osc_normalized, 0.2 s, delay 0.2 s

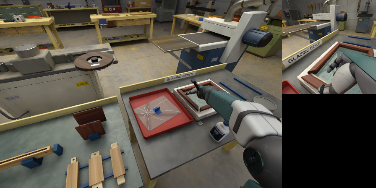R 552 551 117, -8 66 -75, 100 3 -8, 25, tips 15 19 124, 15 74 126, 6 44 74. Base. Head 59 43. Camera -17 244 622, 38 63 -68, 85 -52 0

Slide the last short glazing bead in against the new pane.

[-0.009, -0.015, -0.008, 0.001, 0.007, -0.003, 0.48, 0.000, 0.000, 0.000, 0.000, 0.000, 0.000, 0.000, 0.000, 0.000, 0.000, 0.000, 0.000, 0.000, 0.000]
